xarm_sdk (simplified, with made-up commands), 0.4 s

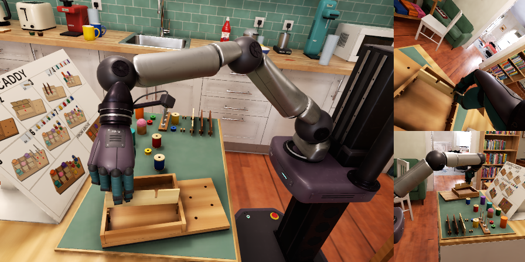R 632 290 952, 6 9 -99, -13 99 8, 0, tips 15 41 124, 24 54 125, 7 54 125, -10 43 56, -22 42 51. Base. Camera 551 626 1310, -13 -84 -52, -99 10 10
arm.set_servo_cartesian([631.6, 289.8, 951.5, 175.4, 3.9, -172.7])
arm.set_gripper_position(0)
arm.move_thumb(15.3, 40.7, 124.3)
arm.move_index(24.1, 54.0, 125.2)
arm.move_middle(6.7, 54.3, 125.3)
arm.move_ring(-10.2, 43.0, 55.9)
arm.move_little(-22.0, 41.9, 51.1)
base.move(0.0, 0.0, 0.0)

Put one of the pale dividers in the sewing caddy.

arm.set_servo_cartesian([631.4, 287.5, 943.5, 175.0, 4.2, -176.3])
arm.move_thumb(19.0, 61.7, 115.2)
arm.move_index(21.2, 43.6, 121.5)
arm.move_middle(5.5, 43.5, 119.6)
arm.move_ring(-10.6, 42.6, 55.5)
arm.move_little(-21.6, 41.8, 51.1)
base.move(-0.2, -0.2, 0.0)
